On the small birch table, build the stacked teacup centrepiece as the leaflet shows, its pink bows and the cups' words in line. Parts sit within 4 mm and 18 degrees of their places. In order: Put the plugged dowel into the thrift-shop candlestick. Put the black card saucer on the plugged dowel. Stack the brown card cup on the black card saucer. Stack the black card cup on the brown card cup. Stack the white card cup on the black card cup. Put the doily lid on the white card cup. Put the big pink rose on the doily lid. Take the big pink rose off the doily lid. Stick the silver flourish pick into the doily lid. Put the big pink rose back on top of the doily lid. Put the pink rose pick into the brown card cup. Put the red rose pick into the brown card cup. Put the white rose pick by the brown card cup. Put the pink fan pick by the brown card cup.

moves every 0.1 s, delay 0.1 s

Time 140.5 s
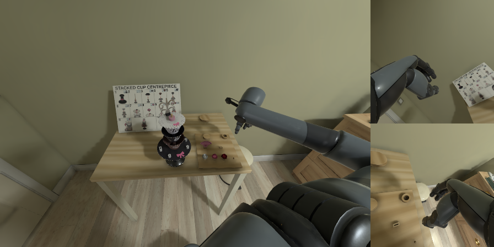C538 R572604372487599493569514571060t517509623i527585625m506585625r487540567e614559282 L418478296492582556511557419019t517471623i525435624m506435624r487460567e387513191 E466539

B500500492
B500500485
B500500479
R501500500 B500500473
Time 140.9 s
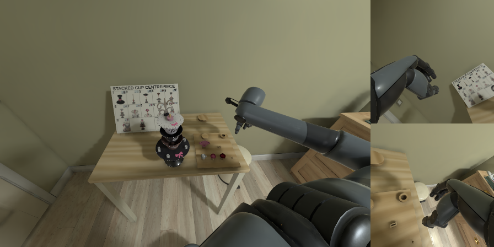C538 R572603372487599493569514571060t517509623i527585625m506585625r487540567e614559282 L418479296492582556511557419019t517471623i525435624m506435624r487460567e387513192 E466539

B500500468
R501500499 B500500462
L501500500 B500500457
B500500452
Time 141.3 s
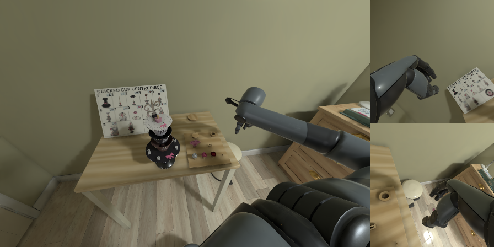C538 R572604372487599493569514571060t517509623i527585625m506585625r487540567e615560280 L418479296492582556511557419019t517471623i525435624m506435624r487460567e387513193 E466539

B500500447
R501500500 B500500443
B500500439
B500500436
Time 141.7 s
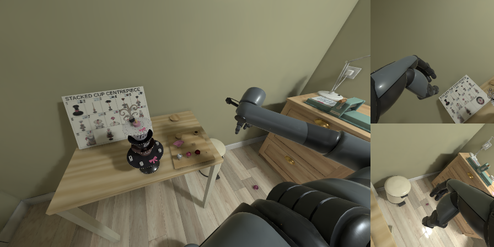C538 R572604372487599493569514571060t517509623i527585625m506585625r487540567e615560279 L418479296492582556511557419019t517471623i525435624m506435624r487460567e387513194 E466539

L500500501 B500500431
B500500428
B500500424
B500500421
